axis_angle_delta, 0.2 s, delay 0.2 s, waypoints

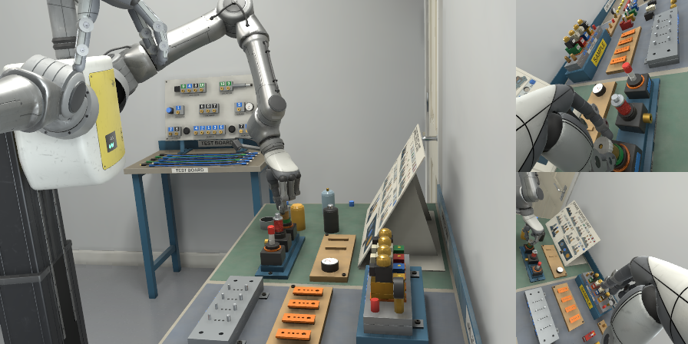R 263 -422 522, 0 0 -100, 94 34 0, 104, tips 9 -10 133, 25 112 135, 7 113 135, -11 113 131. L 520 59 109, 0 0 -100, -45 90 0, 6, tips 16 -34 133, 26 -65 135, 7 -49 67, -11 -46 60. Base. Camera 464 -1282 535, 0 97 -24, 100 -2 -8

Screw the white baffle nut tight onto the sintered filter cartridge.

right position: 0.1 0.0 0.0; rotation: -0.23 0.97 -0.04 0.1; thumb: 0.0 0.0 0.0; index: 0.0 0.0 0.0; ring: 0.0 0.0 0.0
left position: 0.3 0.1 0.0; rotation: 0.00 0.01 -1.00 21.7; gripper: 0.0; thumb: 0.3 -2.5 -0.9; index: -0.4 2.2 -0.9; middle: 0.0 0.1 0.1; ring: 0.0 0.0 0.0
base: 0.0 0.0 0.0
